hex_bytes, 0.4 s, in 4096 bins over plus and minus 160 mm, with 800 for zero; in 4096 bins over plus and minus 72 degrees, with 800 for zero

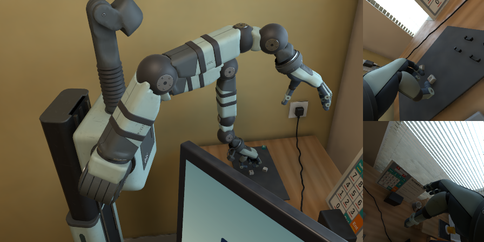R 291 501 801, 0 100 0, 99 0 -16, 81, tips 13 -10 103, 18 89 104, 3 90 105, -11 90 102. L 230 1029 1144, 2 100 -1, -100 2 -8, 11, tips 15 -23 90, 14 -56 92, 6 -36 62, -8 -34 55. Base. Camera 1065, -3 56 83, 100 6 0

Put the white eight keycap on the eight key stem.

8008008008008008000008008008008008008008008008008008008008067B68277FC8097BADCB800800800800800800800800800800800800800800800
